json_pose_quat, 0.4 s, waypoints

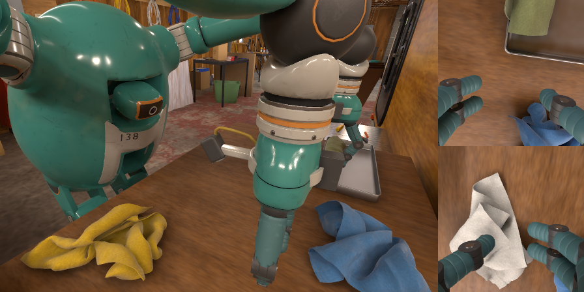R 571 -198 921, -1 0 -100, -20 98 0, 31, tips 0 -25 145, 12 24 146, -12 24 146. L 576 147 902, -1 0 -100, 99 14 -1, 56, tips 0 37 146, 12 -36 147, -12 -36 147. Base. Camera 618 -393 1138, -47 78 -41, 85 53 3
{"right": {"position": [0.571, -0.198, 0.921], "rotation": [0.005, 0.099, -0.995, 0.001], "gripper": 0.031, "thumb": [0.000, -0.025, 0.145], "index": [0.012, 0.024, 0.146], "middle": [-0.012, 0.024, 0.146]}, "left": {"position": [0.576, 0.147, 0.902], "rotation": [0.003, -0.654, -0.756, 0.004], "gripper": 0.056, "thumb": [0.000, 0.037, 0.146], "index": [0.012, -0.036, 0.147], "middle": [-0.012, -0.036, 0.147]}, "base": [0.000, 0.000, 0.000]}

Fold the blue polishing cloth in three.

{"right": {"position": [0.582, -0.174, 0.917], "rotation": [0.005, 0.213, -0.977, 0.002], "gripper": 0.030, "thumb": [0.000, -0.025, 0.146], "index": [0.012, 0.023, 0.147], "middle": [-0.012, 0.023, 0.147]}, "left": {"position": [0.578, 0.128, 0.901], "rotation": [0.001, -0.567, -0.823, 0.002], "gripper": 0.047, "thumb": [0.000, 0.035, 0.146], "index": [0.012, -0.033, 0.146], "middle": [-0.012, -0.033, 0.147]}}
